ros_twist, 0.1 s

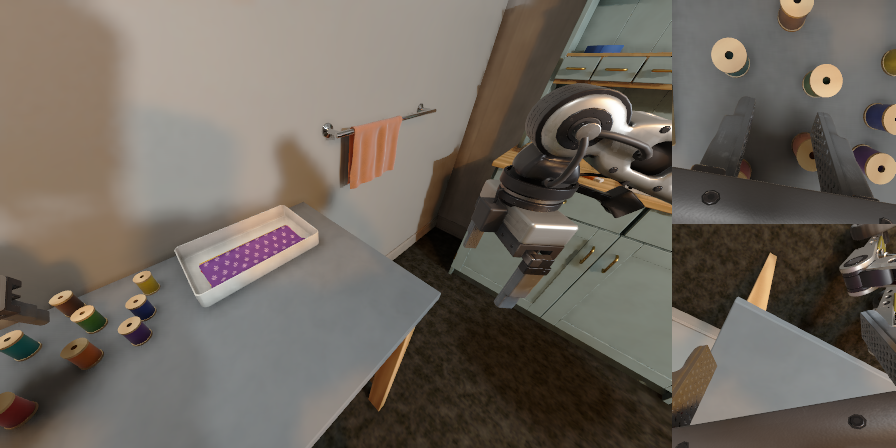R 330 -275 162, 0 0 -100, -97 23 0, 108. L 363 434 105, 38 18 -91, 42 -91 -1, 43. Base. Camera 126 -12 422, 79 -11 -60, -14 -99 0

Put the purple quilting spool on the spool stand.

right_twist: {linear: {x: 0.000, y: 0.000, z: 0.000}, angular: {x: 0.00, y: 0.00, z: 0.00}}
right_gripper: {position: 0.108}
left_twist: {linear: {x: 0.049, y: -0.184, z: -0.022}, angular: {x: -0.08, y: 0.26, z: -0.41}}
left_gripper: {position: 0.043}
cmd_vel: {linear: {x: 0.000, y: 0.000}, angular: {z: 0.00}}
